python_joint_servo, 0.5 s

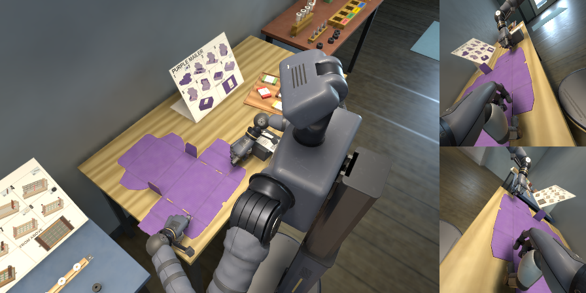R joints -17 38 -10 114 72 -61 -63, 329 -188 22, 5 15 -99, 30 94 16, 17, tips 17 24 107, 17 69 108, 6 43 75, -10 40 66, -21 39 59. L joints -8 48 -20 108 83 -56 -67, 347 209 22, 3 -15 -99, -21 97 -15, 18, tips 17 -24 107, 17 -70 108, 6 -43 74, -10 -40 66, -22 -39 60. Torso joints 787. Base. Camera -32 545 1161, 34 -53 -78, -85 -53 0
right.servo_j([-0.295, 0.657, -0.169, 1.985, 1.250, -1.062, -1.093])
right.gripper.move(0.017)
right.move_thumb(0.017, 0.024, 0.107)
right.move_index(0.017, 0.069, 0.108)
right.move_middle(0.006, 0.043, 0.075)
right.move_ring(-0.010, 0.040, 0.066)
right.move_little(-0.021, 0.039, 0.059)
left.servo_j([-0.142, 0.846, -0.345, 1.889, 1.453, -0.980, -1.170])
left.gripper.move(0.018)
left.move_thumb(0.017, -0.024, 0.107)
left.move_index(0.017, -0.070, 0.108)
left.move_middle(0.006, -0.043, 0.074)
left.move_ring(-0.010, -0.040, 0.066)
left.move_little(-0.022, -0.039, 0.060)
torso.move(0.787)
base.move(0.000, 0.000, 0.000)

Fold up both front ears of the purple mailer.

right.servo_j([-0.286, 0.622, -0.209, 1.924, 1.228, -1.029, -1.136])
right.move_thumb(0.017, 0.023, 0.107)
right.move_index(0.017, 0.069, 0.107)
left.servo_j([-0.135, 0.799, -0.382, 1.836, 1.424, -0.957, -1.205])
left.move_thumb(0.017, -0.023, 0.107)
left.move_index(0.017, -0.069, 0.108)
left.move_middle(0.006, -0.043, 0.075)
left.move_ring(-0.011, -0.040, 0.066)
left.move_little(-0.021, -0.039, 0.060)
